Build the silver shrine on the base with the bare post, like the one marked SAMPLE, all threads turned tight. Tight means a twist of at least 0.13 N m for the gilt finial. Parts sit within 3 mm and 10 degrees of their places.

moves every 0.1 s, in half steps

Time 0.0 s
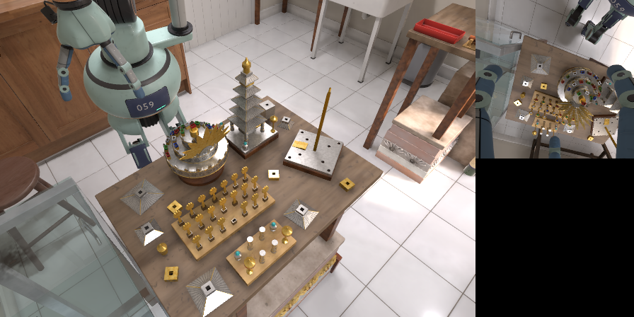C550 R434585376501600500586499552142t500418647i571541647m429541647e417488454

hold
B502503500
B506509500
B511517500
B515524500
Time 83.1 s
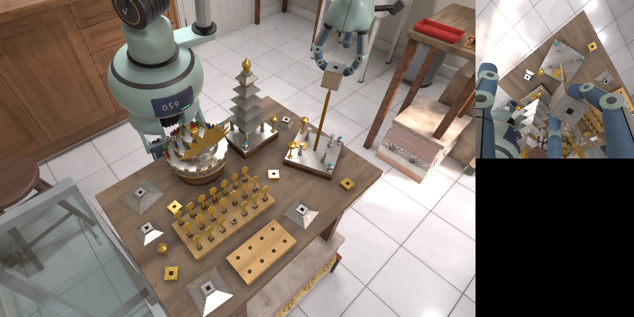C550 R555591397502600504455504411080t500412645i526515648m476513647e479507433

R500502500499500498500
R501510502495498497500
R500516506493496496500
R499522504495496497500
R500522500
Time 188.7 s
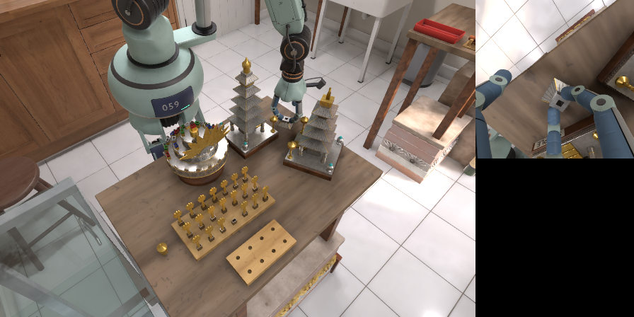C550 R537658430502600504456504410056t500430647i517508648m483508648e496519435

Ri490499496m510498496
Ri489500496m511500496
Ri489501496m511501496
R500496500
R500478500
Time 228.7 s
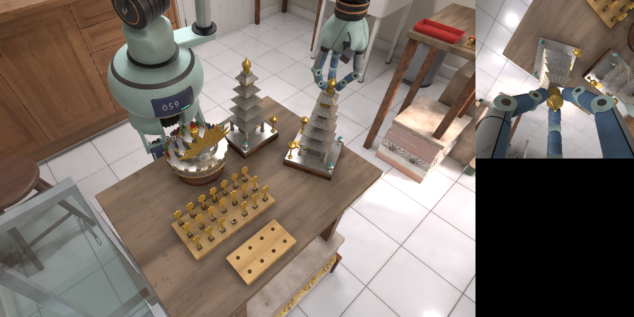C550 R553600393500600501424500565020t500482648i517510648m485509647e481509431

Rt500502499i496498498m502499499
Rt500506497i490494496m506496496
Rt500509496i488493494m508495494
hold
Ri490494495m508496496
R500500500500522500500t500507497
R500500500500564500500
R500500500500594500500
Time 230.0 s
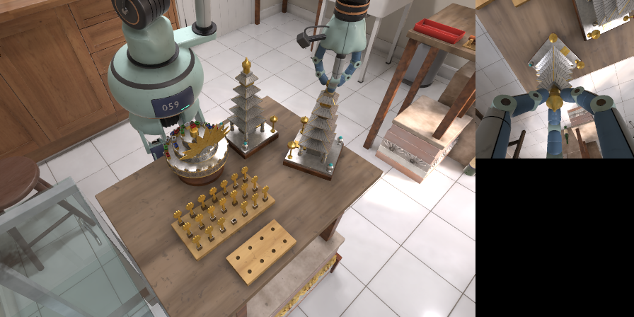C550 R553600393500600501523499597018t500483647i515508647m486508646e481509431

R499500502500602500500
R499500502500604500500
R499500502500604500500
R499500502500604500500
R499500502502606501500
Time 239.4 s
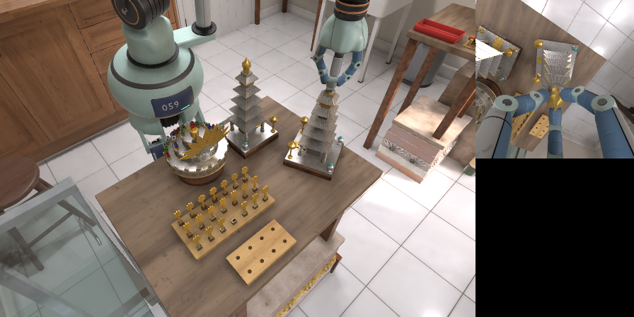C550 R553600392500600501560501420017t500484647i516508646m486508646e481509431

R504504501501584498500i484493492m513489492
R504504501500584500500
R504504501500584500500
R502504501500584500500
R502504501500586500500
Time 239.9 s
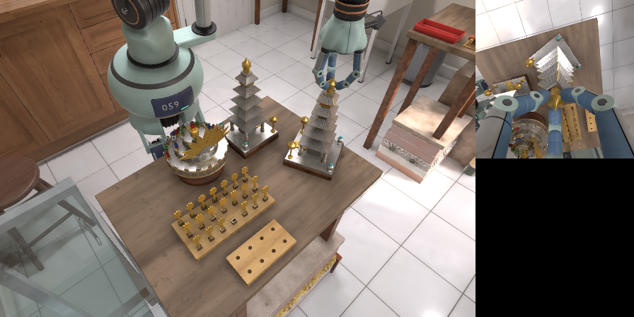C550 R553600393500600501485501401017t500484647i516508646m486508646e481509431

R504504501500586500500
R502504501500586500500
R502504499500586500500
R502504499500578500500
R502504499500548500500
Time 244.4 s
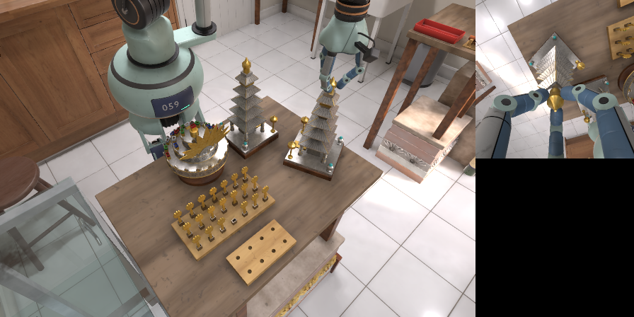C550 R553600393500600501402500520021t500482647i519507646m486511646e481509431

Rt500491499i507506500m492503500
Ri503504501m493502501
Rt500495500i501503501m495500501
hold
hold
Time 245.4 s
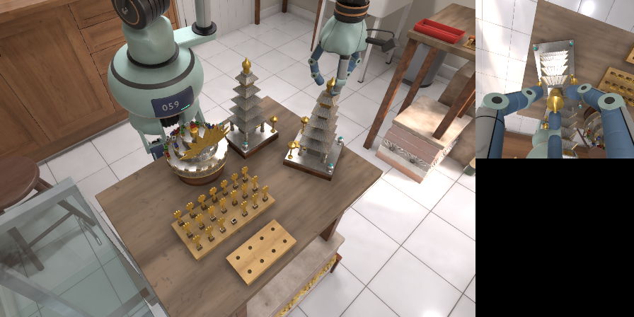C550 R553601392500600501411501454036t500474646i523513647m478513647e481509431

R500500500500402500500
R500500500500402500500
R500500500500408500500
R500500500500444500500
R500500500500480500500
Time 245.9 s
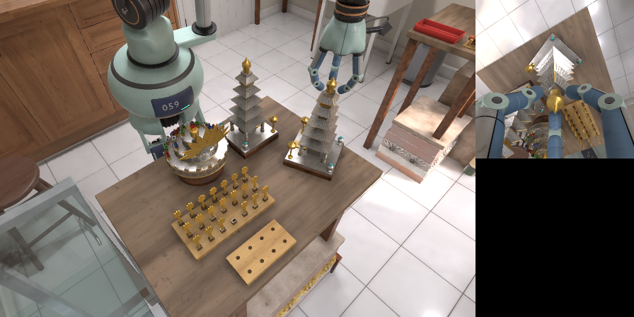C550 R553601392500600500472501404036t500474646i523513647m478513647e481509431

hold
hold
R500496500t500505500i495498500m504497500
R500492500
R500494500t500505500i495498500m504497500
Rt500505500i495497500m504498500
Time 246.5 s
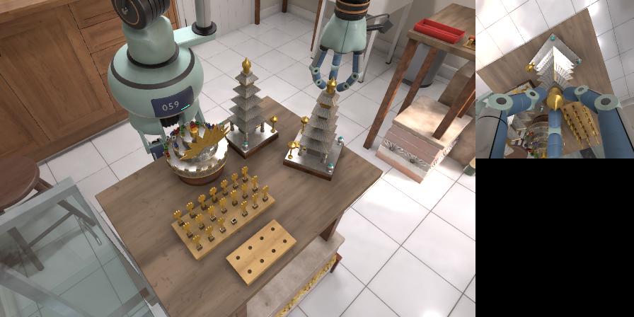C550 R553599392500600500472501404026t500479646i518511647m481511647e481509431

Rt500505500i495497500m504498500
Rt500505500i495497500m504498500
R500500500t500499500i500500499m505498500
Rt500503498i495497497m505498498
R500502500t500509496i487492493m511493494
R500504500t500512495i485491492m513492492
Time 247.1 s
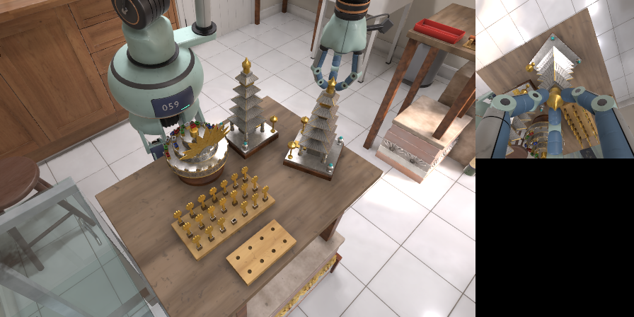C550 R553600392500600501472501404018t500483646i515509647m485509647e481509431

hold
R500502500500504500500
R500502500500528500500t500511495i484491492m514492492
R500502500500554500500t500513494i482490490m516491490
R500504500500568500500t500514493i480490489m517489489
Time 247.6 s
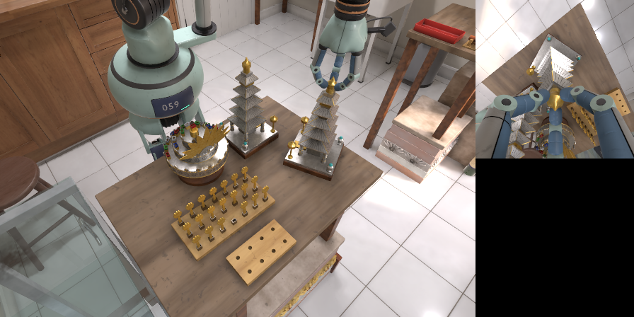C550 R553600392500600501453501412017t500484646i516507646m487510646e481509431

R500504500500570500500m515487490
R500504500500568500500i478494489m514485490
R500504500500562500500i478497489m513484490
R500504500500538500500i477498489m512482490
hold
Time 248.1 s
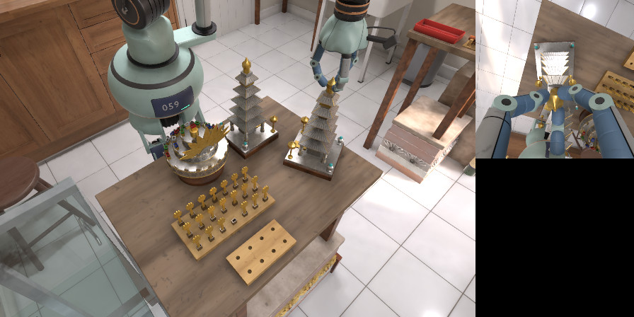C550 R553600392501600501414501449017t500484646i516503646m489512645e481509431

Ri477500490m511481490
hold
Rt500511495i483496493m511488493
Rt500504498i494500498m503495498
Rt500499500i501500500m499501500
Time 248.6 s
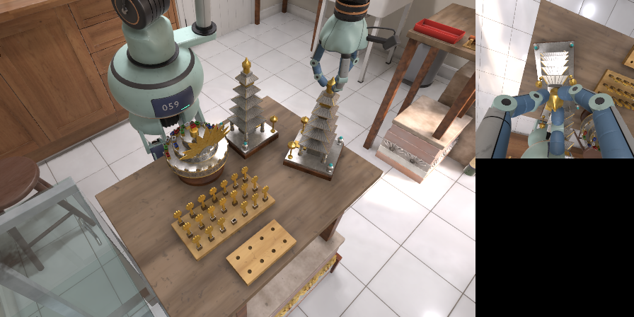C550 R553600392501600501413501450017t500484646i516504646m488512646e481509431

Rt500497500i502502500m497501500
Rt500495500i504503500m496502500
Rt500492500i506507500m491502500
Ri505507500m493501500
Ri502506500m495499500
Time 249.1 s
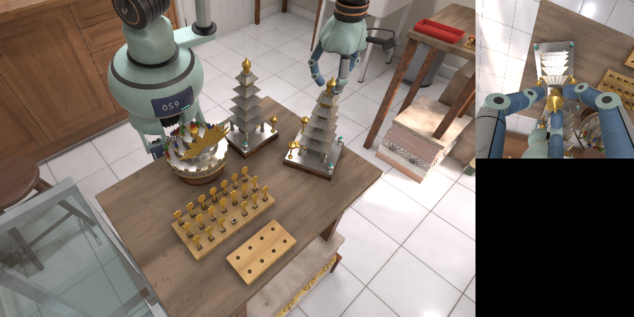C550 R553600392501600501413501450033t500475646i522510646m480514646e481509431

Rm498499501
hold
hold
R500496500t500504500i496498500m504497500
R502492501
Rt500504500m504497500
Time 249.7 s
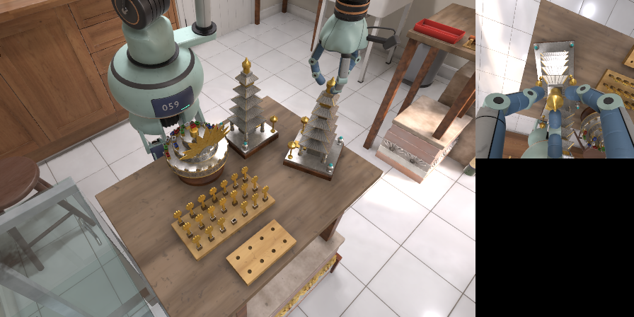C550 R553600392501600501413501450030t500477646i520511646m481512647e481509431

Rt500504500i496498500m504497500
Rt500504500i496498500m504497500
Rt500504500m504497500
Rt500504500i496498500m501500500
Rt500504500i501500500
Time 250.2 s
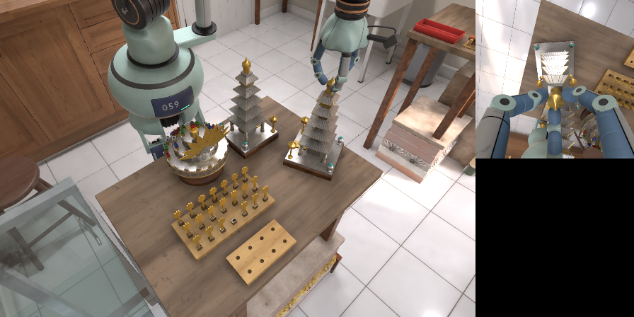C550 R553599392501600501413501450021t500482646i517510647m484509647e481509431

R501502498t500501500i499499500m503499499
R500504500t500505497i492495496m510494495
Rt500510495i485491492m517490491
R501502498500506500500t500510495i485492492
R501502498500530500500t500509496i486493493m514492493
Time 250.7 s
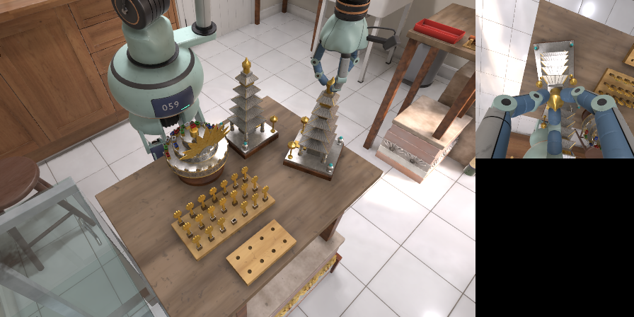C550 R553600392500600501411501454017t500484646i515508646m485508646e481509431

R500502500500554500500t500510495m515492492
R501502498500568500500t500511495i483493492m516490491
R501504498500570500500t500512494i481495491m516487490
R500504500500568500500t500513493i479496489m516484488
R500504500500562500500i479499490m515482489
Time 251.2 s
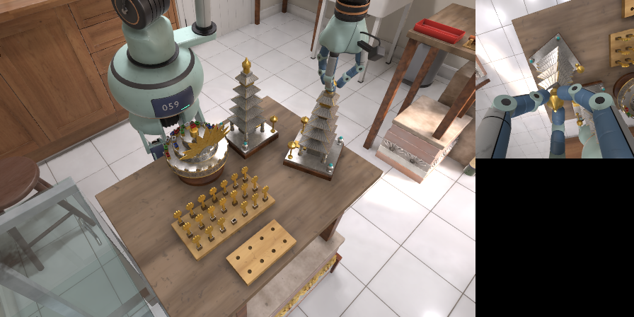C550 R553600392501600501401501514017t500484646i517502645m489513646e481509431

R500504500500538500500i478501490m513480489
Ri478502490m513479489
hold
Ri477504491m512478489
Rt500510495i483499493m512486492
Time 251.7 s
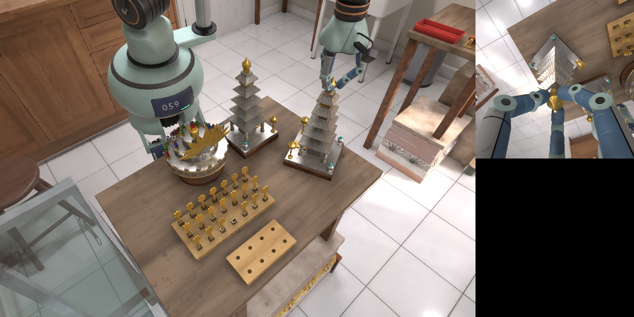C550 R553600392501600501403501525017t500484646i516503645m488512646e481509431

Rt500504498i494500498m504494498
Rt500499500i501500500m499501500
Rt500497500i503502500m497501500
Rt500495500i504503500m496502500
Rt500492500i506508500m491502500
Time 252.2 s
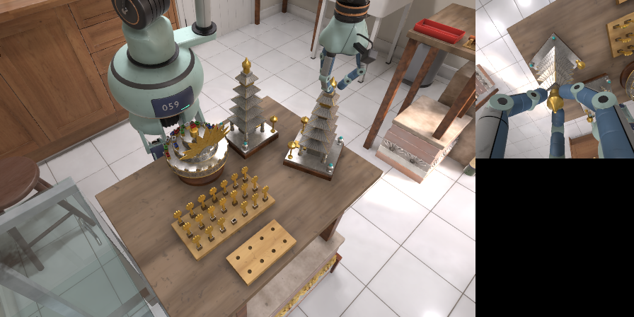C550 R553601392501600501403500525025t500480646i520504645m485514646e481509431

Ri504508501m492500500
Rt500496501i502506501
Ri500503501m498499500
hold
Ri500501500
hold
Ri500501500
R500500500500494500500m499499500
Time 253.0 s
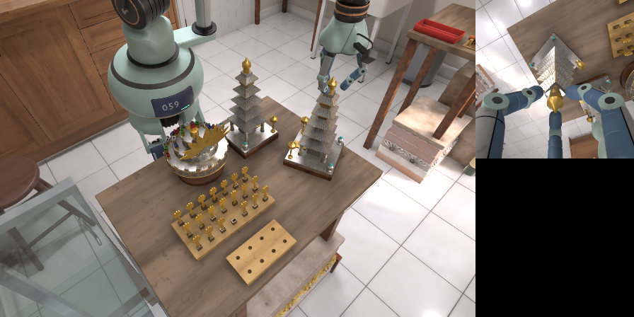C550 R553600392501600501403501525036t500474647i523512646m478514646e481509431

R500500500500458500500
R500500500500420500500
R500500500500402500500
R500500500500398500500
R500500500500400500500
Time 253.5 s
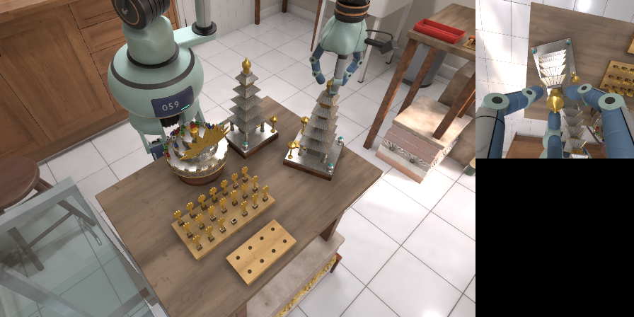C550 R553600392500600501410501456036t500474647i522513646m477513646e481509431

R500500500500400500500
R500500500500400500500
R500500500500404500500
R500500500500440500500
hold
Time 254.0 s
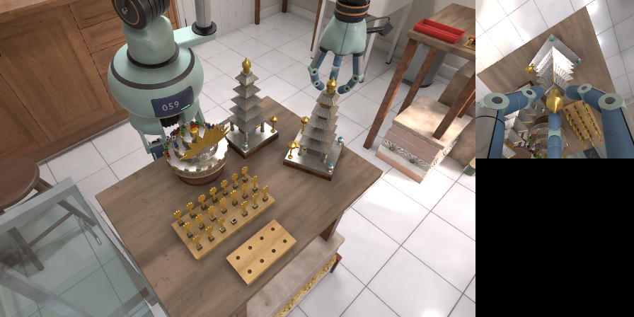C550 R553600392500600500471501404036t500474647i522513646m477513646e481509431

hold
hold
R500496500t500505500i496498500m504498500
R498492499
Rt500505500i496498500
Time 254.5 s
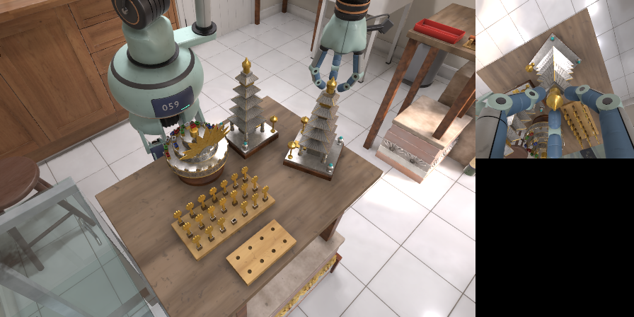C550 R553599392500600500472501404029t500478647i520511646m480511646e481509431

R500498500t500505500i496498500m504498500
Rt500505500i496498500m504498500
Rt500505500i496498500m504498500
Rt500500499i496497500m504498500
Rt500501499i500499500m501500500
R500502500t500507497i493496496m507496496
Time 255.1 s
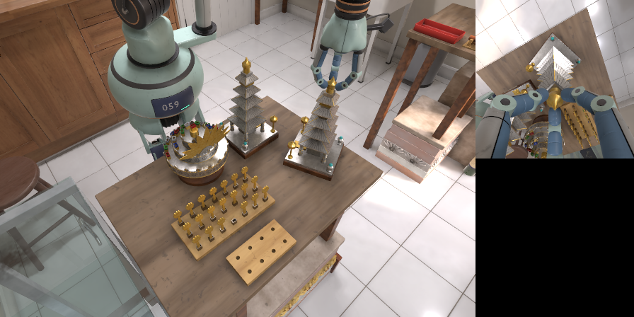C550 R553599392500600501472501404021t500482647i516509647m484509647e481509431

R500504500t500514494i486492491m514492492
Rt500517492i481490488m518489489
R500502500500504500500
R500502500500528500500t500515493i483490490
R500502500500554500500
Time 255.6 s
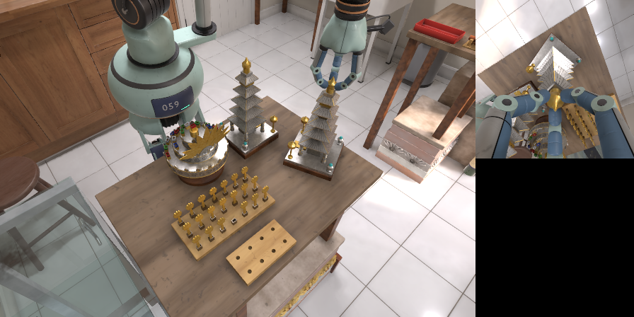C550 R553600393500600501463501407017t500484646i515508646m486509646e481509431

R501504498500568500500i482490490
R501504498500570500500t500512494i483494492m512488492
R500504500500568500500t500514493i480495490m512485491
R501504498500562500500t500515493i479497490m512483491
R498504499500538500500i479499491m511481491
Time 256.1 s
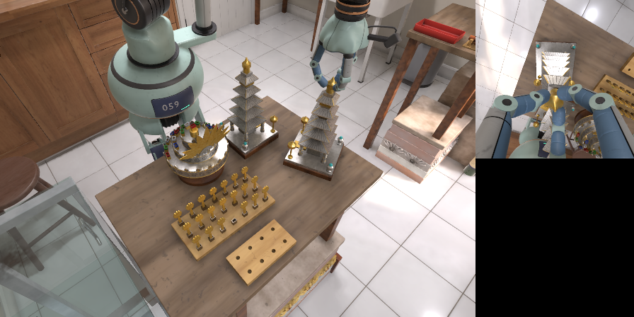C550 R553600392501600501416501446017t500484646i516502645m489514645e481509431

Ri479501491m510479490
hold
Ri478503491m508477490
Rt500512495i485499494m509484493
Rt500504498i494501498m503495498
Rt500499500i501500500m499501500
R499504502t500497500i503502500m497502500
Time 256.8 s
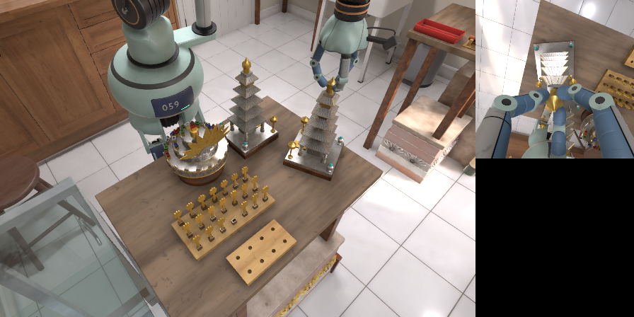C550 R553600392501600501413501450019t500483647i517502645m489515645e481509431

Rt500495500i504503500m495502500
Rt500491500i506508501m490501501
Rt500493500i505509501m492499501
Rt500497500i502507501m494498501
Rm497498501
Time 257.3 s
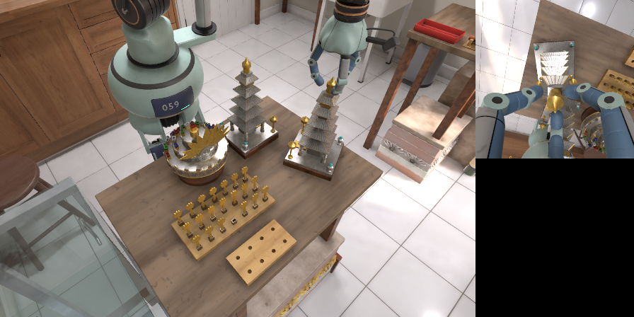C550 R553600392501600501413501450035t500474647i523511646m480515646e481509431

hold
hold
R500472500t500488500i510506500m489505500
R502444499t500476500i521512500m479511500
R507432496t500467500i529517500m471516500
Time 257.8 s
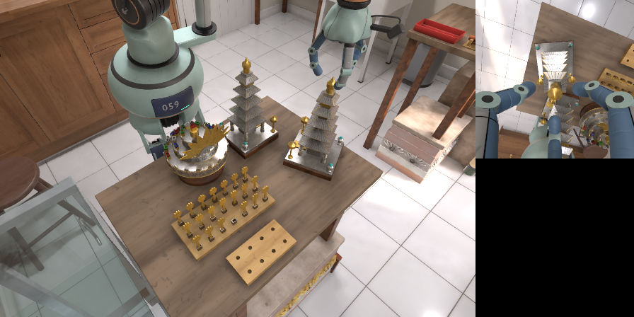C550 R554593392501600501413501450067t500457647i535520647m464520647e480507432

R517432490t500464499i533519500m468519499
R535446478t500467499i528517500m471517499
R549462470t500477499i520512499m479512499
R551478470t500490499m489506499
R544488476
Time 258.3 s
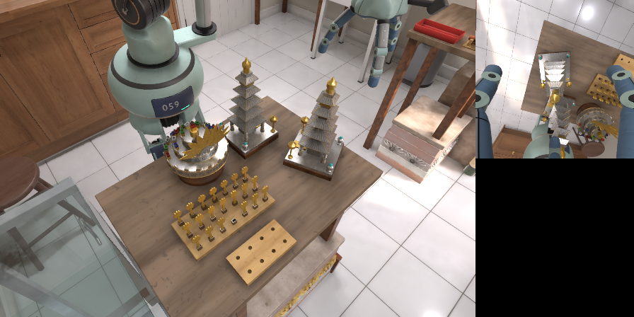C550 R564581386500600501413501450142t500418646i570541647m429541646e487514428

R524494486
R507500496
hold
R500500500
hold
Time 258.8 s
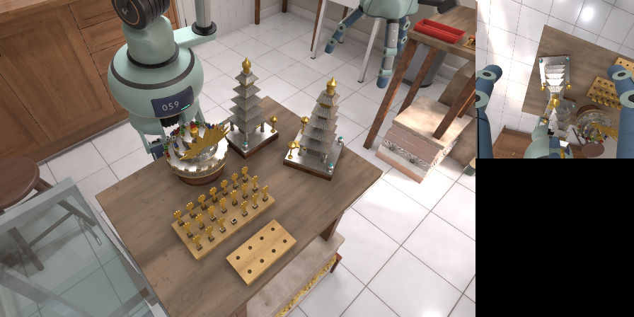C550 R566580385501600501413501450142t500418646i571541646m429541646e490518427

hold
hold
hold
hold
hold
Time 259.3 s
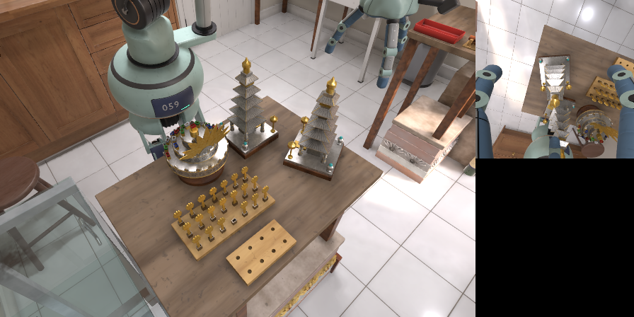C550 R566580385501600501413501450142t500418646i571541646m429541646e490518427

done
